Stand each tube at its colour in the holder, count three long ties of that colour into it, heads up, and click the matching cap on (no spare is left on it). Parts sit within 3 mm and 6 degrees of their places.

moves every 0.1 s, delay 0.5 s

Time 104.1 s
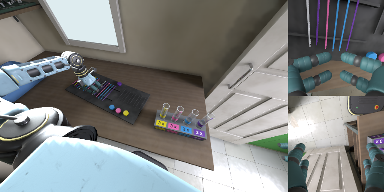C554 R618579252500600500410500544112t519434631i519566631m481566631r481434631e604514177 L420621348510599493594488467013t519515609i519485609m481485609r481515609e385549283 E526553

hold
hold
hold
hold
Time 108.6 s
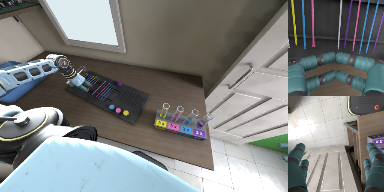C554 R618579252500600500410500544112t519434631i519566631m481566631r481434631e604514177 L409621352512599505593491463000t519506609i519493609m481493608r481506609e383548277 E526553

L569467468485488493500
L568467468485488493500
L568467469485488493500
L568467469485487494500
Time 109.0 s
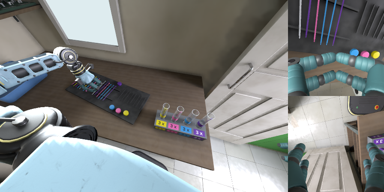C554 R618579252500600500410500544112t519434631i519566631m481566631r481434631e604514177 L432610341521598494596478480000t519507608i519493608m481493608r481506609e384547278 E526553

L568466469484487494500
L568466469483488494500i500502499
L568465469483488495500t500499500r500498499
Re500500501 L568465469483488495500e534500544
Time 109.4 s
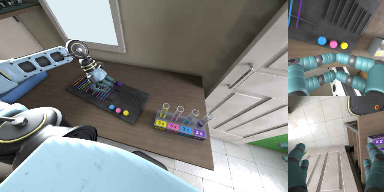C554 R618579252500600500410500544112t519434631i519566631m481566631r481434631e604514177 L455599331529594483595470499000t519507608i519493608m481493608r481506609e386548285 E526553

L568465469483488496500e539496542
L568465469482489496500
L568465470481489496500
L568464470481489496500
